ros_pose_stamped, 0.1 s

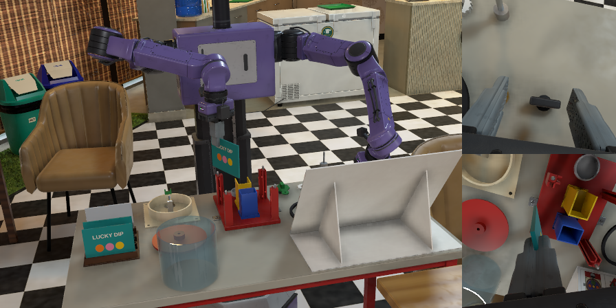R 455 -104 250, 0 -2 -100, -43 90 -2, 3. L 475 348 80, -59 0 -80, 1 100 -1, 67. Base. Camera 1896 -327 770, -92 17 -36, 20 98 -5
right_pose: {position: {x: 0.4548, y: -0.1037, z: 0.2496}, orientation: {x: 0.219, y: -0.976, z: 0.010, w: 0.001}}
right_gripper: {position: 0.0028}
left_pose: {position: {x: 0.4755, y: 0.3478, z: 0.0801}, orientation: {x: -0.006, y: -0.950, z: 0.002, w: 0.313}}
left_gripper: {position: 0.0668}
base: {forward: 0.0000, left: 0.0000, turn_left: 0.000}

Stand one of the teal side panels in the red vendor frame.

right_pose: {position: {x: 0.4410, y: -0.0282, z: 0.2484}, orientation: {x: 0.107, y: -0.994, z: 0.001, w: 0.001}}
right_gripper: {position: 0.0000}
left_pose: {position: {x: 0.4748, y: 0.3628, z: 0.0607}, orientation: {x: -0.005, y: -0.946, z: -0.002, w: 0.324}}
